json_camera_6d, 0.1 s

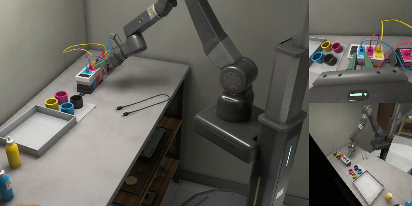R -265 -176 1847, -84 37 40, 17 -52 84, 21. Base. Camera 1810, 1 -85 -53
{"arm": {"position": [-0.265, -0.176, 1.847], "rotation": [-0.516, -0.769, -0.376, 0.168, -0.522, 0.836], "gripper": 0.021}, "base": [0.000, 0.000, 0.000]}

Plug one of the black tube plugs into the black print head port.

{"arm": {"position": [-0.254, -0.174, 1.842], "rotation": [-0.601, -0.733, -0.317, 0.194, -0.519, 0.833], "gripper": 0.026}, "base": [0.000, 0.000, 0.000]}
